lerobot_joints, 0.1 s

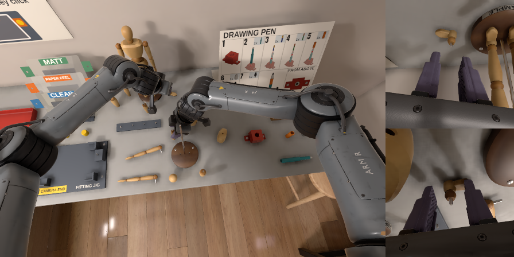R joints 75 14 -104 77 -51 0 61, 494 41 805, 0 38 -93, -100 -1 0, 41. L joints 67 21 -77 71 -57 -30 100, 655 60 878, 44 -19 -88, 40 91 0, 28. Torso joints 422. Base. Camera 216 -6 1530, 36 -4 -93, -11 -99 0
{"right_j1.pos": 75.1, "right_j2.pos": 13.9, "right_j3.pos": -103.6, "right_j4.pos": 77.2, "right_j5.pos": -50.5, "right_j6.pos": 0.2, "right_j7.pos": 60.8, "right_grip.pos": 43, "left_j1.pos": 67.5, "left_j2.pos": 20.9, "left_j3.pos": -76.7, "left_j4.pos": 71.4, "left_j5.pos": -56.8, "left_j6.pos": -30.1, "left_j7.pos": 100.0, "left_grip.pos": 30, "t1.pos": 422.4, "forward.pos": 0.0, "left.pos": 0.0, "turn_left.pos": 0.0}

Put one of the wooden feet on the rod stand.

{"right_j1.pos": 75.2, "right_j2.pos": 14.0, "right_j3.pos": -103.5, "right_j4.pos": 77.3, "right_j5.pos": -50.6, "right_j6.pos": 0.2, "right_j7.pos": 60.8, "right_grip.pos": 1, "left_j1.pos": 67.5, "left_j2.pos": 20.9, "left_j3.pos": -76.7, "left_j4.pos": 71.3, "left_j5.pos": -56.9, "left_j6.pos": -30.1, "left_j7.pos": 100.0, "left_grip.pos": 30, "t1.pos": 422.4, "forward.pos": 0.2, "left.pos": 0.0, "turn_left.pos": 0.0}
